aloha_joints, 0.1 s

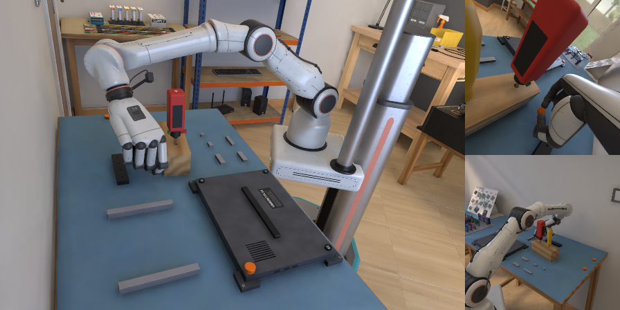R joints -33 50 53 -2 111 -150, 536 449 825, 0 0 -100, -80 60 0, 6, tips 25 47 154, 26 85 156, 9 63 92, -14 60 82, -31 59 74. Torso joints 356. Base. Camera 293 1149 1345, 3 -85 -52, -99 -11 13
[-0.573, 0.880, 0.916, -0.027, 1.941, -2.619, 0.04, 0.025, 0.047, 0.154, 0.026, 0.085, 0.156, 0.009, 0.063, 0.092, -0.014, 0.060, 0.082, -0.031, 0.059, 0.074, 0.356, 0.000, 0.000, 0.000]

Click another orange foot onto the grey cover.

[-0.612, 0.822, 0.939, -0.003, 1.925, -2.531, 0.00, 0.025, 0.050, 0.153, 0.026, 0.082, 0.155, 0.009, 0.064, 0.092, -0.014, 0.060, 0.081, -0.030, 0.058, 0.075, 0.356, 0.000, 0.000, 0.000]
